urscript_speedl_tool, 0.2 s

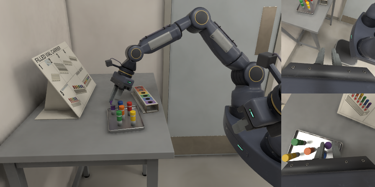R -124 381 850, -42 87 -25, -52 0 86, 21. L 230 262 430, -18 74 64, 96 0 27, 20. Base. Camera 448, -1 38 93, 100 2 0

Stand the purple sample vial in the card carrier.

speedl(in_tool([0.090, -0.007, -0.198, 0.10, 0.01, -0.16]), a=5) # right
rq_move(229) # right
speedl(in_tool([0.000, 0.000, 0.000, 0.00, 0.00, 0.00]), a=5) # left
rq_move(208) # left
set_base([0.000, 0.000, 0.00])
